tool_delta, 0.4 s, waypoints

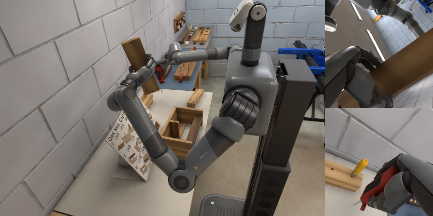R -67 636 1327, -7 100 5, -82 -9 57, 35, tips 18 20 124, 26 71 125, 6 72 125, -14 66 121. L -123 364 862, -17 -19 97, -97 20 -13, 69, tips 17 -4 124, 27 -89 124, 6 -90 124, -16 -90 121. Base. Camera 892, -5 57 82, 100 8 0

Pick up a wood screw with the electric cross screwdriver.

R383428494502496551485t507552474i497467487m500482494r501494498 L500499500500500500485t502467496i500518499m500511499r499505500 B500500500
